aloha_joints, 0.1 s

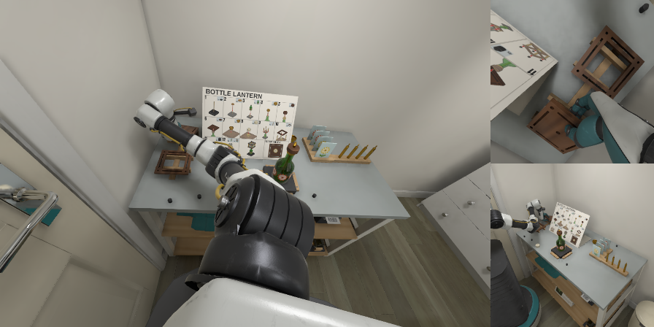R joints 31 47 76 27 -95 -119, 452 -664 795, 22 -80 -56, -15 54 -83, 7, tips 16 40 123, 23 63 124, 7 61 124, -10 43 56, -22 42 50. Torso joints 234. Base. Head -77 46. Camera 76 -84 1328, 6 -67 -74, -96 -23 13
[0.547, 0.826, 1.328, 0.465, -1.661, -2.074, 0.07, 0.016, 0.040, 0.123, 0.023, 0.063, 0.124, 0.007, 0.061, 0.124, -0.010, 0.043, 0.056, -0.022, 0.042, 0.050, 0.234, 0.000, 0.000, 0.000, -1.342, 0.802]

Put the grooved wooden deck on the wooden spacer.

[0.538, 0.838, 1.361, 0.444, -1.658, -2.060, 0.00, 0.017, 0.058, 0.115, 0.023, 0.057, 0.122, 0.006, 0.049, 0.119, -0.010, 0.043, 0.056, -0.022, 0.042, 0.050, 0.234, 0.000, 0.000, 0.000, -1.340, 0.802]
